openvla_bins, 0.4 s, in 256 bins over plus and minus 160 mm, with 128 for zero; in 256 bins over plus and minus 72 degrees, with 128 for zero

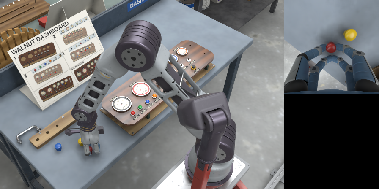R -198 219 1364, 1 67 74, -12 -73 67, 20, tips 18 -19 146, 18 17 146, -18 6 146, -18 -4 146. Base. Camera 1184, 0 -67 -74

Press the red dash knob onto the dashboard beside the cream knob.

132 116 121 128 128 128 11 128 128 128 128 128 128 128 128 128 128 128 128 128 128 128
